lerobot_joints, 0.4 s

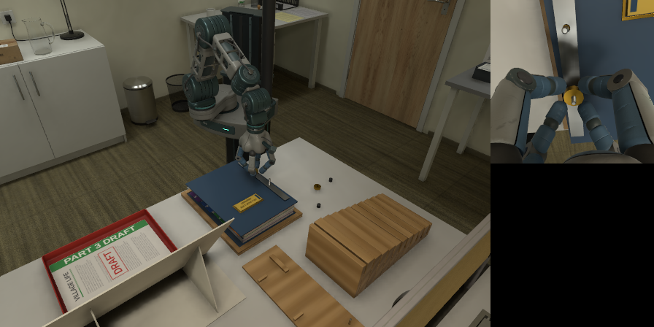R joints -6 -59 20 109 0 51 138, 383 352 841, 0 0 -100, 30 -96 0, 28, tips 0 -23 156, 24 0 157, 0 24 157, -23 0 156. Torso joints 509. Base. Camera 1258 832 1597, -69 -41 -59, -51 86 -1
{"j1.pos": -6.2, "j2.pos": -58.6, "j3.pos": 20.2, "j4.pos": 108.7, "j5.pos": 0.0, "j6.pos": 51.2, "j7.pos": 137.6, "grip.pos": 18, "thumb_x.pos": 0.0, "thumb_y.pos": -23.3, "thumb_z.pos": 155.9, "index_x.pos": 23.6, "index_y.pos": 0.0, "index_z.pos": 157.2, "middle_x.pos": 0.0, "middle_y.pos": 23.8, "middle_z.pos": 156.8, "ring_x.pos": -22.5, "ring_y.pos": 0.0, "ring_z.pos": 156.2, "t1.pos": 509.0, "forward.pos": 0.0, "left.pos": 0.0, "turn_left.pos": 0.0}

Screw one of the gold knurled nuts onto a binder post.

{"j1.pos": -2.6, "j2.pos": -63.0, "j3.pos": 21.9, "j4.pos": 106.1, "j5.pos": 0.1, "j6.pos": 52.0, "j7.pos": 85.8, "grip.pos": 20, "thumb_x.pos": 0.0, "thumb_y.pos": -25.9, "thumb_z.pos": 157.3, "index_x.pos": 26.1, "index_y.pos": 0.0, "index_z.pos": 157.0, "middle_x.pos": 0.0, "middle_y.pos": 26.5, "middle_z.pos": 157.6, "ring_x.pos": -25.4, "ring_y.pos": 0.0, "ring_z.pos": 157.4, "t1.pos": 508.8, "forward.pos": 0.0, "left.pos": 0.0, "turn_left.pos": 0.0}
